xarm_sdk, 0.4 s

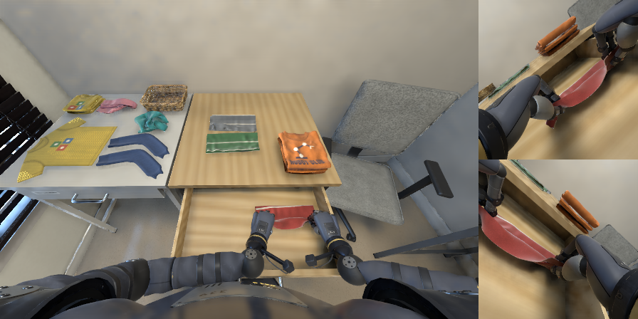R 344 -288 731, 43 0 -90, 90 6 43, 0, tips 15 36 125, 20 50 125, 4 50 127, -12 47 122, -28 49 110. L 340 -120 727, 37 -22 -90, -87 27 -42, 0, tips 12 -37 126, 17 -51 125, 4 -51 126, -13 -47 122, -28 -49 110. Base. Head 0 52. Camera 125 0 1406, 61 0 -79, 0 -100 0
right.set_servo_cartesian([344.5, -288.3, 730.7, 154.8, 1.5, 93.2])
right.set_gripper_position(0)
right.move_thumb(14.6, 35.7, 125.2)
right.move_index(19.6, 49.7, 125.4)
right.move_middle(3.8, 50.1, 126.6)
right.move_ring(-12.3, 47.4, 121.8)
right.move_little(-28.0, 49.1, 109.6)
left.set_servo_cartesian([340.1, -119.9, 727.2, -155.0, -5.4, -109.9])
left.set_gripper_position(0)
left.move_thumb(12.3, -36.7, 125.6)
left.move_index(16.9, -51.2, 125.5)
left.move_middle(3.6, -50.7, 126.5)
left.move_ring(-12.9, -46.8, 122.1)
left.move_little(-28.1, -48.6, 109.6)
base.move(0.0, 0.0, 0.0)
head.move(0.1, 52.1)

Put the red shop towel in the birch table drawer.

right.set_servo_cartesian([336.0, -288.6, 723.2, 153.9, 1.5, 93.2])
right.set_gripper_position(2)
right.move_thumb(17.2, 60.3, 115.7)
right.move_index(19.6, 37.6, 120.7)
right.move_middle(4.6, 41.8, 122.2)
right.move_ring(-12.3, 47.5, 121.7)
right.move_little(-27.9, 49.0, 109.6)
left.set_servo_cartesian([332.9, -119.2, 719.7, -153.8, -5.3, -110.0])
left.set_gripper_position(3)
left.move_thumb(17.4, -63.6, 115.3)
left.move_index(19.6, -37.1, 120.2)
left.move_middle(4.6, -42.4, 122.4)
left.move_ring(-12.8, -47.1, 121.9)
left.move_little(-28.0, -48.6, 109.7)
base.move(-0.1, 0.0, 0.0)
head.move(0.0, 52.0)
